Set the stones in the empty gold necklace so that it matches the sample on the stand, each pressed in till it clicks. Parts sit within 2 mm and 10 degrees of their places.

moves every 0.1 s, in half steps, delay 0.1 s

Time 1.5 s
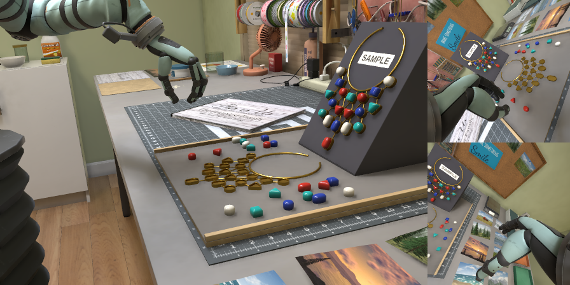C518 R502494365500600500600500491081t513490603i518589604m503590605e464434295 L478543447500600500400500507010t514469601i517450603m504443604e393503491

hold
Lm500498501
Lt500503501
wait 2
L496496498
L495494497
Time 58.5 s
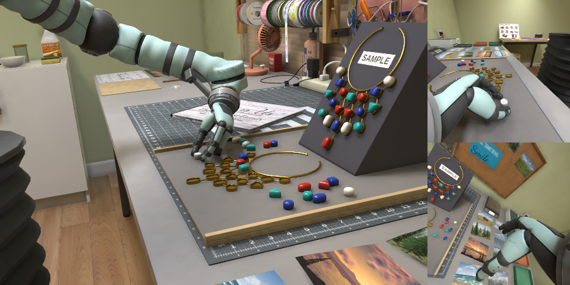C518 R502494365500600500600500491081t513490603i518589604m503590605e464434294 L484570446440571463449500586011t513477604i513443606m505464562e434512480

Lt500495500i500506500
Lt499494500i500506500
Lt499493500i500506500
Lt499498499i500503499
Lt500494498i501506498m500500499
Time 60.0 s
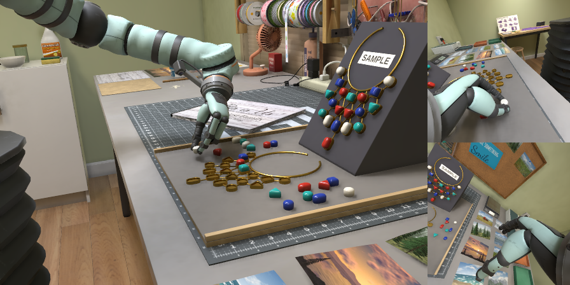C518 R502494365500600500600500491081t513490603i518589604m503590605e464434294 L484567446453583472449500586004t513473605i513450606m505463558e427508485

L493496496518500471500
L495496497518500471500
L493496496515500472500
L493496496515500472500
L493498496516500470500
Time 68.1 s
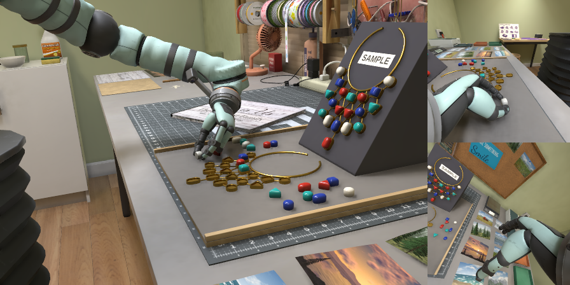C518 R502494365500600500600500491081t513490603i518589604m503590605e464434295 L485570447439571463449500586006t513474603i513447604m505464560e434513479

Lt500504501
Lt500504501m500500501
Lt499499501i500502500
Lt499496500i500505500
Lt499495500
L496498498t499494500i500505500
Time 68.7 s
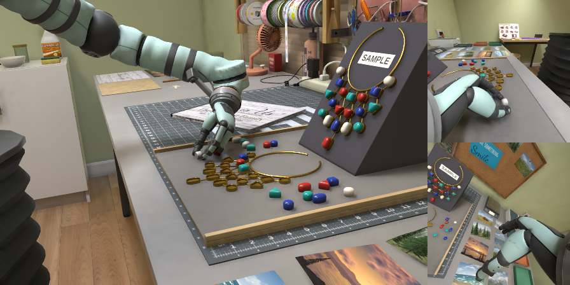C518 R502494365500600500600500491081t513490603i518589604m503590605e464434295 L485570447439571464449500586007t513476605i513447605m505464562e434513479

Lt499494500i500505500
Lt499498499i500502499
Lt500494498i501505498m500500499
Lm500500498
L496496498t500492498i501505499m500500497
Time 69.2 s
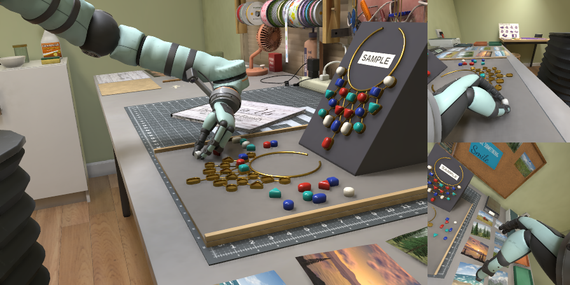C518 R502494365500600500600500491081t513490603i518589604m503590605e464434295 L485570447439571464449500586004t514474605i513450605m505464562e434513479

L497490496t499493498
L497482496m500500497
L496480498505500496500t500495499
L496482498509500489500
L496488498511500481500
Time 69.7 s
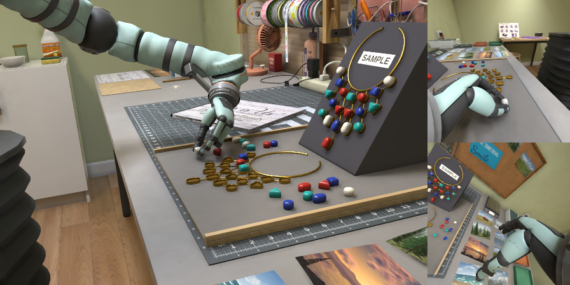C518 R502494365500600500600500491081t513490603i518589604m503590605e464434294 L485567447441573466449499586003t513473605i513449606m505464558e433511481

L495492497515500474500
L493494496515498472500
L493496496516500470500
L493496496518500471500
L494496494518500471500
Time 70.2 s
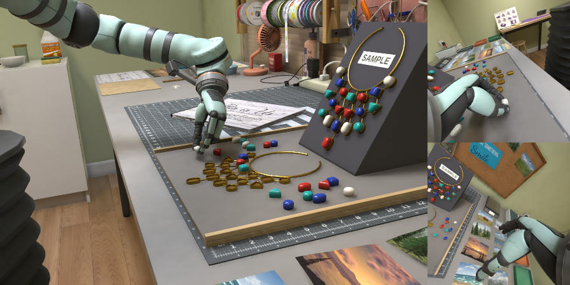C518 R502494365500600500600500491081t513490603i518589604m503590605e464434294 L484567447462590478449500586004t513473605i513450606m505464558e423508486

L493496496516500470500
L493498496516500470500
L493498496516500470500
L493498496518500471500
L493498496518500471500
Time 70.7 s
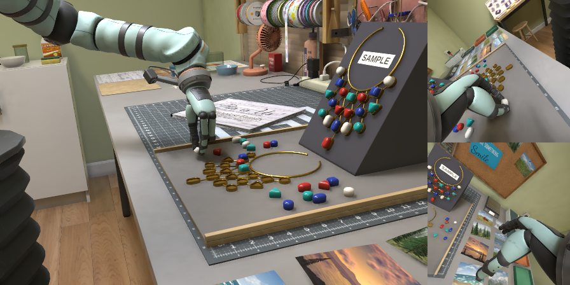C518 R502494365500600500600500491081t513490603i518589604m503590605e464434294 L484567446490599494448500586004t513473605i513450606m505464558e412506489

L493498496516500470500t502494498
L493498496516500470500
L494500494518500471500
L494500494518500471500
L495500497518500471500
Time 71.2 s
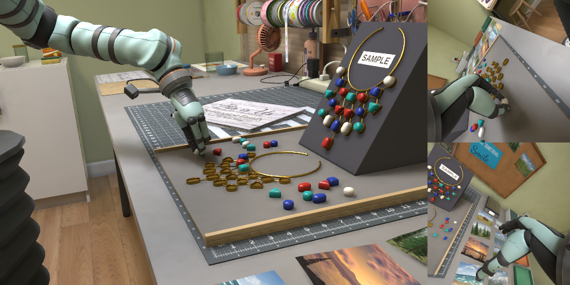C518 R502494365500600500600500491081t513490603i518589604m503590605e464434295 L484568446518598511449500586003t514473605i513450606m505464558e401508489

L493500496518500471500
L493500496516500470500
L495500497516500470500
L495502497518500471500
L493502496518500471500
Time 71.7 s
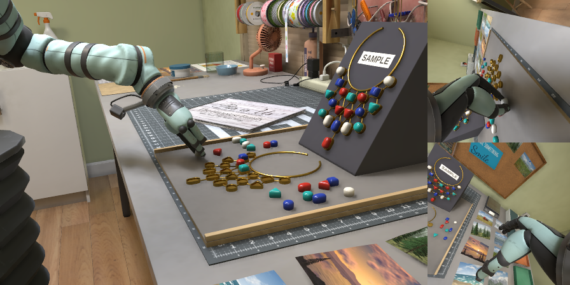C518 R502494365500600500600500491081t513490603i518589604m503590605e464434295 L483568446544586526449501586003t514473604i513450606m505464558e389516483

L495500497518500471500
L495498497515500476500t500495499
L496498498510500485500
L498500499505500491500
L498502499
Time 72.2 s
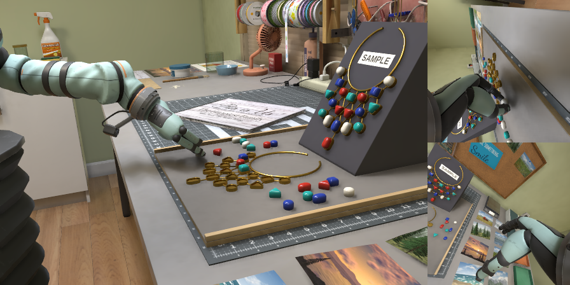C518 R502494365500600500600500491081t513490603i518589604m503590605e464434295 L483569446560571536449500586004t514473605i513450606m505464558e378524473

L499504497
L499506497
hold
hold
L498498499
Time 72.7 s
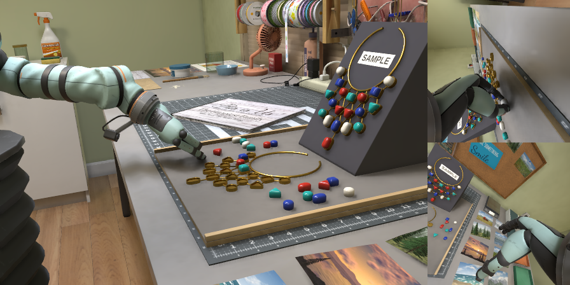C518 R502494365500600500600500491081t513490603i518589604m503590605e464434295 L483570446561571536449500586003t514473605i513450606m505464558e378525472

hold
Lt500496499i500504499
Lt500499500i500501500
Lt500501500i500499500
Lt500502500i500499500
Lt500502500i500498500
Lt501503500i500497500
Lt501506500i500493500m500500501
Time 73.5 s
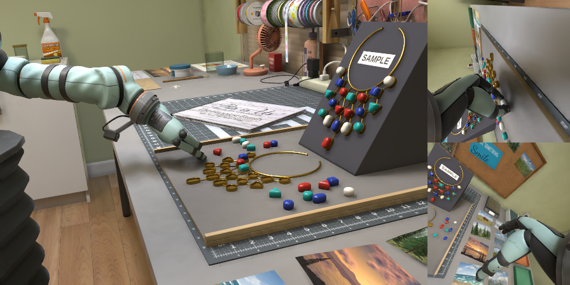C518 R502494365500600500600500491081t513490603i518589604m503590605e464434295 L483570446561571536449500586006t513474605i513448606m505464558e378525472

Lt500507500i500493499m500500502
Lt500507500i500494499m500501503
Li500498500m500500502
L498496499t500502500i500501500m500500502
L498488499t500499500m500499502
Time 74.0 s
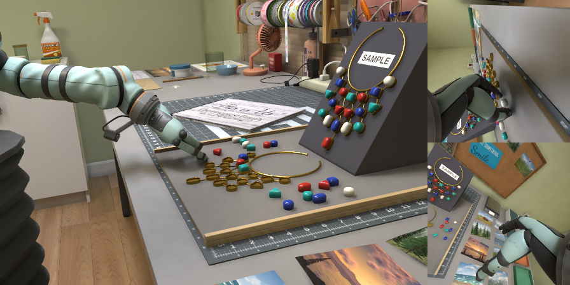C518 R502494365500600500600500491081t513490603i518589604m503590605e464434295 L483570446561571536449500586016t513481605i513441605m505464560e378525472

L498480499499500502500t500498500
L498478499497500505500t500497500
L498478499494500511500
L500482500489500519500e529478530
L502486501484500525500
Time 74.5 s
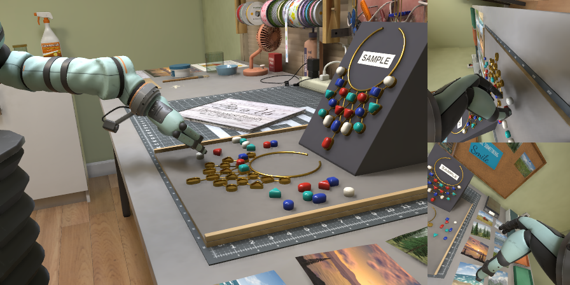C518 R502494365500600500600500491081t513490603i518589604m503590605e464434295 L483566446558574535449500586014t513479605i513442605m505463562e379523476

L502488501482500529500
L502488501483500532500
L502488501484500530500
L502486501482500529500
L502488501482500529500
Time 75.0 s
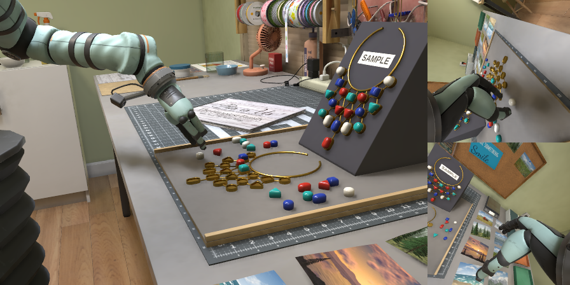C518 R502494365500600500600500491081t513490603i518589604m503590605e464434295 L483564446535591521449500586013t513479605i513442605m505463562e392511487

L502488501482500529500e546468516
L502488501482500529500e543478510
L502490501484500530500
L502494501486500525500
L500494500490500515500
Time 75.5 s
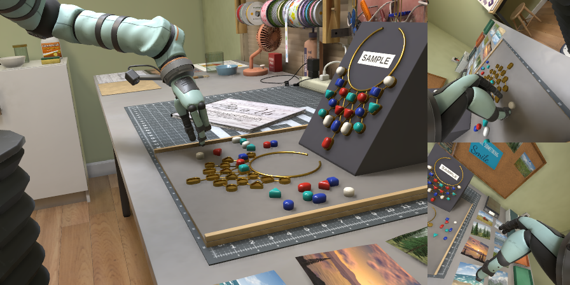C518 R502494365500600500600500491081t513490603i518589604m503590605e464434295 L483562446507600505449500586013t513479605i513442605m505463562e405502491

hold
L496498498499500502500
hold
hold
hold
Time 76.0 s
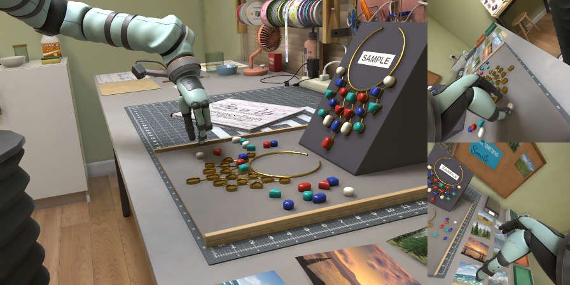C518 R502494365500600500600500491081t513490603i518589604m503590605e464434294 L483562446500600500449500586013t513479605i513442605m505463562e407501492

Lt500501500i499499501m500500501
Lt500508501i500491502m499499508
Lt500519501i502480501m498488529
Lt500527500i502475499m497469540
Lt500525498i504479498m498451533
Li504487497m500462515
Lm501474502
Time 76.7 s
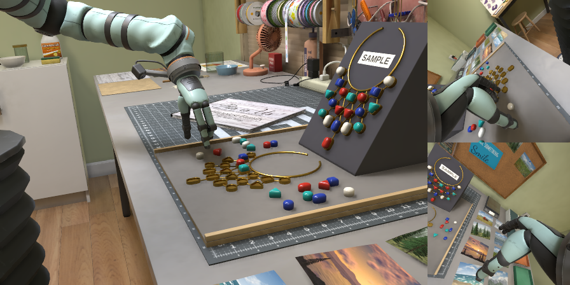C518 R502494365500600500600500491081t513490603i518589604m503590605e464434295 L483562446500600500449500586064t513504605i515417606m503437603e407501492

Lm501488499
hold
hold
hold
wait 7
L499520497500492500500t500490501i500503500m500506500
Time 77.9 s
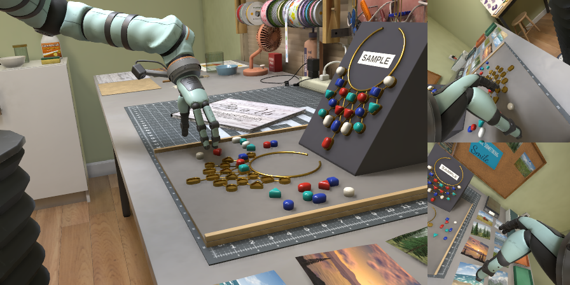C518 R502494365500600500600500491081t513490603i518589604m503590605e464434295 L483562446500600500449500586081t513511603i518414605m504410605e407501492

L499542497500486500500t500485501i500509500m500512500
L499532497501490498500t500485501i500509500m500513501
L498514499t500487500m500513500
Lt500487500i500508499m500512500
Lt500486500i500511500m500512500
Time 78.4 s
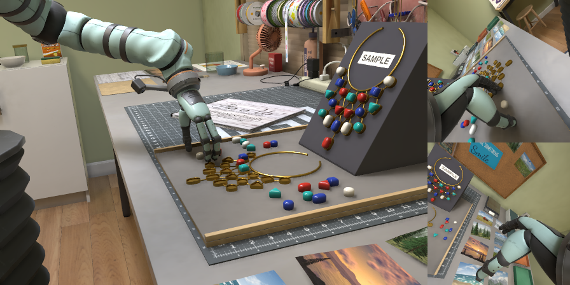C518 R502494365500600500600500491081t513490603i518589604m503590605e464434295 L484569446501600500443501582059t513495604i518422606m504424605e406506490

Lt500487500i500512500m500512500
Li500513500m500512500
Lt500498500i500511500m500505500
Lt500498500m500505500
Lt500498500i500505500
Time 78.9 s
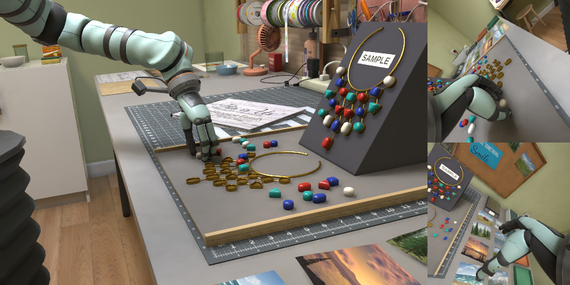C518 R502494365500600500600500491081t513490603i518589604m503590605e464434295 L484570446500600500443500582028t513480605i518436605m504441605e406506490

Lt500500499i500501500m500501500
Lt500496499i500503499m500502499
L496496498t500499500i500502500m500501500
Lt500496500i500503500m500502500
L496496498i500502500
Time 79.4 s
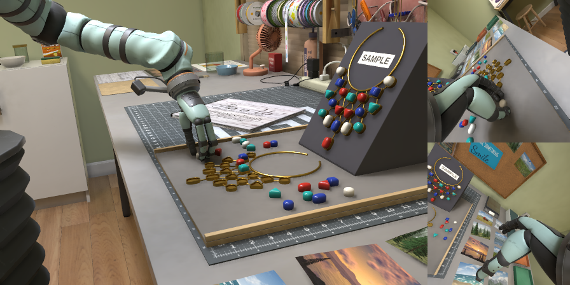C518 R502494365500600500600500491081t513490603i518589604m503590605e464434295 L483570446500600500443500582021t513477604i518442605m504444605e406506490

Lt500501500i500501500m500499500
Lm500499500
hold
Lt500499500i500502500m500503500
Lt500496500i500505500m500505500
hold
Lt500496500i500505500m500505500
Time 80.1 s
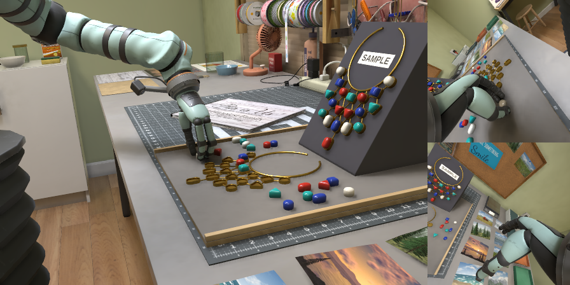C518 R502494365500600500600500491081t513490603i518589604m503590605e464434295 L483570446500600500443500582016t513475604i518447605m504447605e406506490

Lt500497500i500505500m500505500
Lt500497500i500505500m500505500
Lt500501500i500505500m499500500
Lt499500500i500503500m500501500
Lt500495499i500502499m500502499
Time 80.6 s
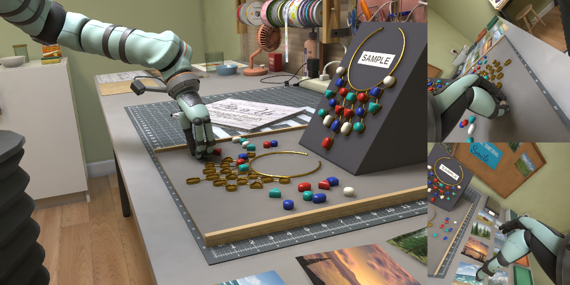C518 R502494365500600500600500491081t513490603i518589604m503590605e464434295 L483570446500600500443500582010t513474605i518452606m503450606e406506490

hold
Lt501494499i500502499m500503499
L498496499
L496492498
L496482498
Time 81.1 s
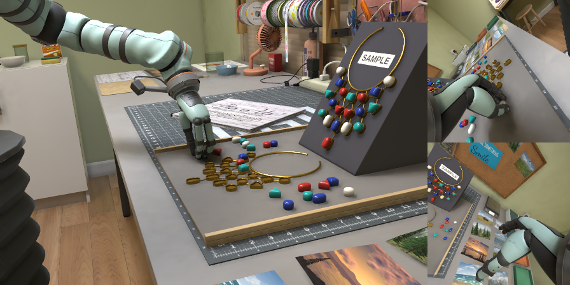C518 R502494365500600500600500491081t513490603i518589604m503590605e464434295 L483569446500600500443500582008t513473605i518453605m503451606e406506490

L501474498
L511472497
L525472496500502500500
L552478492499506502500
L574488490500510500500
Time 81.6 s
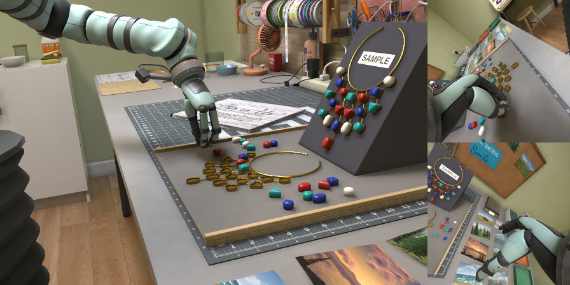C518 R502494365500600500600500491081t513490603i518589604m503590605e464434295 L488564446500600500444500583008t513473605i518453605m503451606e409503491

L581500490500510500500
L574506490500508500500
L552506492501506498500i499503499
L531506494501504498500
L514502496501502498500t500495498
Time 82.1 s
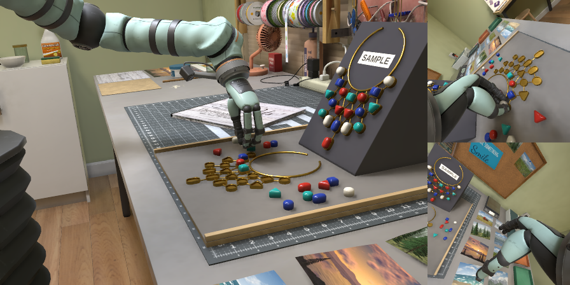C518 R502494365500600500600500491081t513490603i518589604m503590605e464434295 L507565444499600500451500587008t513473605i518453605m503451606e427509484

L504498497i500502499
L498498499
hold
hold
L498500499
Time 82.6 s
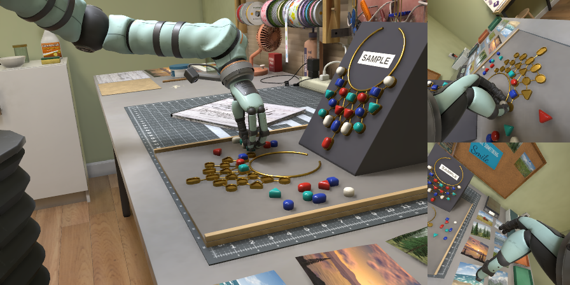C518 R502494365500600500600500491081t513490603i518589604m503590605e464434295 L508566444500600500451500587008t513473604i518453605m503451606e429510483

L496502500
hold
hold
hold
L496500500
L494502503500502500500
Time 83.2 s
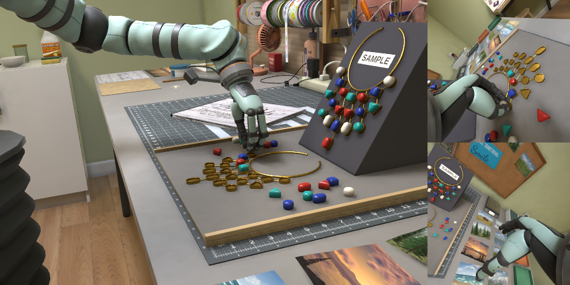C518 R502494365500600500600500491081t513490603i518589604m503590605e464434295 L508567444500600500451500587008t513473604i518453605m503451606e429511483

L495502502
L496504498
L498506499t499496500
L498504499
L498502499
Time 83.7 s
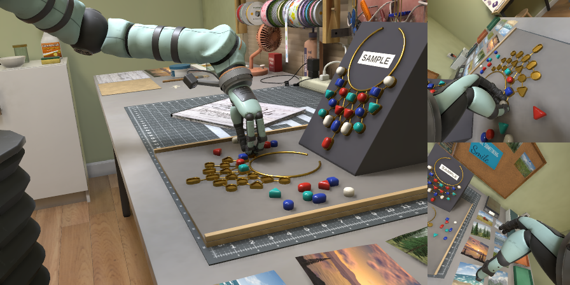C518 R502494365500600500600500491081t513490603i518589604m503590605e464434295 L507569444500600500452500588008t513473604i518453605m503451606e429512483

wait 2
L498500499
L498498499t500499500i500501500m500501500
Lt500501500i500499500m500499500
L497496501t500501500i500498500m500498500
Lt500502500i500498500m500497500
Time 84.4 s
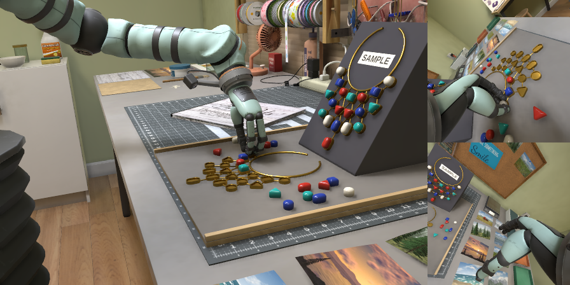C518 R502494365500600500600500491081t513490603i518589604m503590605e464434295 L507569444500600500452500588010t513474605i518452605m503451605e429512482

L498494499t500503500i500497500m500497500
L498490499m500497500
L497488501t500500499i500497500
hold
L498494499
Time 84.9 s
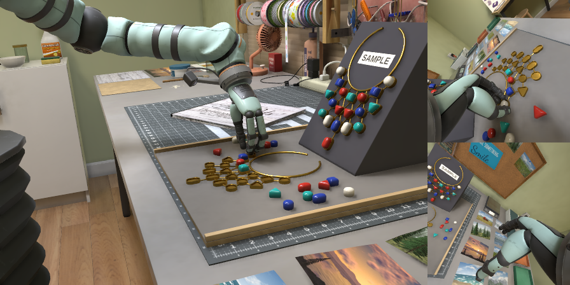C518 R502494365500600500600500491081t513490603i518589604m503590605e464434295 L507567445500600500452500588016t513476605i518448605m503447605e428511483

Lt499499500
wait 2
L496488498
L499480497
L504474497
L506474497
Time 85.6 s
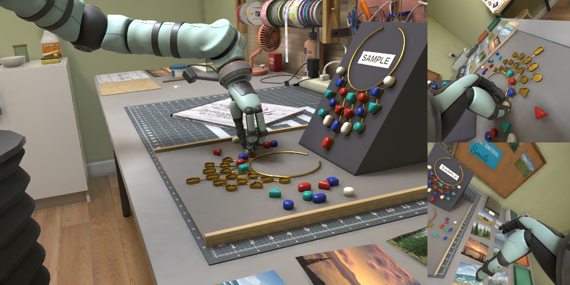C518 R502494365500600500600500491081t513490603i518589604m503590605e464434295 L507565445500600500452500588015t513475604i518447605m503447605e428510484

L508482498
L508490498
hold
L499498497
L499498497
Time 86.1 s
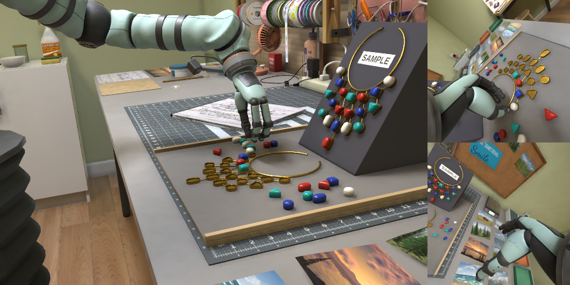C518 R502494365500600500600500491081t513490603i518589604m503590605e464434295 L509562444500600500452500588015t513475604i518447605m503447605e431508484

hold
hold
L489496499t500502500i500497500m500498500
L482494499
L487494499t500502500
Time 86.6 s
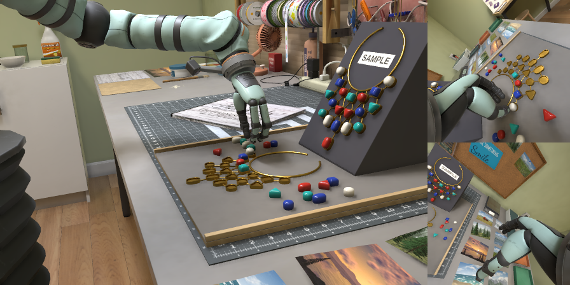C518 R502494365500600500600500491081t513490603i518589604m503590605e464434295 L508562444500600500452500588017t513475605i518446605m503446605e430508484

L494498499
hold
hold
hold
hold
L496518498
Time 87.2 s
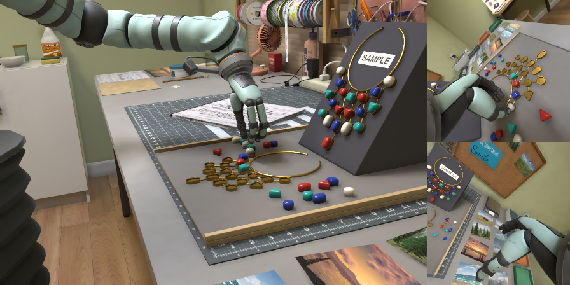C518 R502494365500600500600500491081t513490603i518589604m503590605e464434295 L507562444500600500452500588019t512477605i518445605m503445606e429508484

L496538498
L499530497
L499512497
L498502499
hold
